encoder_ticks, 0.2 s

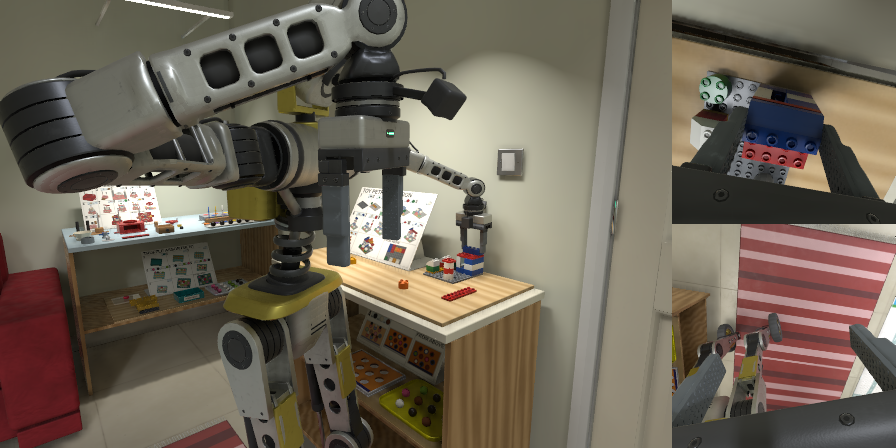R joints 102 75 -78 117 -76 110 -136, 348 -332 350, 0 0 -100, 0 -100 0, 110. L joints 88 99 -114 71 96 -62 38, 240 684 105, 2 8 -100, 92 -39 -1, 62. Torso joints 480. Base. Camera 530 -694 442, -51 84 -18, 86 52 -2
3212,2903,1159,3374,1184,3294,503,110,3050,3180,752,2856,3137,1338,2482,62,480,0,0,2048

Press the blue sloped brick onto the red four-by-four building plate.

3214,2895,1159,3372,1185,3297,509,110,3041,3161,724,2836,3164,1364,2472,53,479,0,0,2048
